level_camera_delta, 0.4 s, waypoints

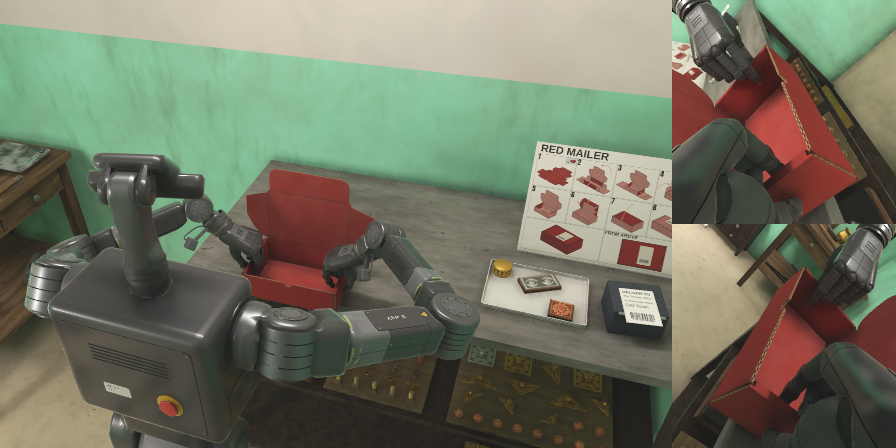R -19 1047 1146, -2 99 15, -95 -7 31, 10, tips 15 29 124, 15 64 126, 7 44 75, -9 40 66, -21 39 60. L -241 1048 1216, 10 99 11, -96 7 27, 0, tips 15 -35 124, 17 -55 125, 6 -45 63, -10 -43 56, -22 -41 51. Base. Camera 1944, -2 60 80, 100 3 0

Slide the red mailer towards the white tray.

R512500502500501500491t500506500i501492500m500500499r500500500l500500500 L512500502499501499500t501484494i502515494m500500500r500500500l501501501 B500500500
